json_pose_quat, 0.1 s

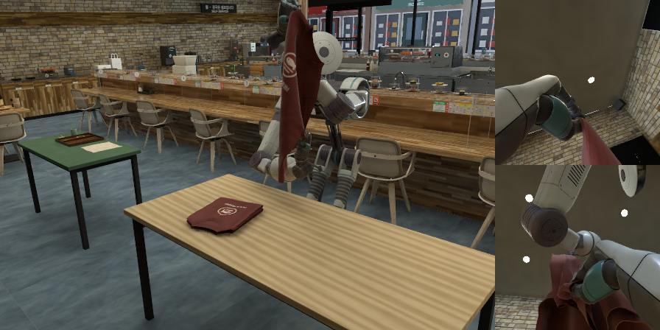R 646 182 444, 80 26 55, -52 -17 84, 0, tips 22 47 154, 30 63 155, 4 57 153. L 710 190 994, 51 86 0, -1 1 -100, 0, tips 20 -47 153, 30 -64 155, 8 -55 151. Base. Camera 2315 1165 909, -75 -59 -30, -61 79 -4
{"right": {"position": [0.646, 0.182, 0.444], "rotation": [0.513, 0.279, 0.386, 0.713], "gripper": 0.000, "thumb": [0.022, 0.047, 0.154], "index": [0.030, 0.063, 0.155], "middle": [0.004, 0.057, 0.153]}, "left": {"position": [0.710, 0.190, 0.994], "rotation": [0.683, -0.680, 0.191, -0.185], "gripper": 0.000, "thumb": [0.020, -0.047, 0.153], "index": [0.030, -0.064, 0.155], "middle": [0.008, -0.055, 0.151]}, "base": [0.000, 0.000, 0.000]}

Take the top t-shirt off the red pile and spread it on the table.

{"right": {"position": [0.632, 0.162, 0.448], "rotation": [0.497, 0.279, 0.402, 0.717], "thumb": [0.027, 0.085, 0.136], "index": [0.028, 0.036, 0.142], "middle": [0.007, 0.048, 0.148]}, "left": {"position": [0.711, 0.193, 0.985], "rotation": [0.683, -0.678, 0.195, -0.188], "gripper": 0.001, "thumb": [0.026, -0.083, 0.137], "index": [0.028, -0.036, 0.142], "middle": [0.007, -0.051, 0.148]}}
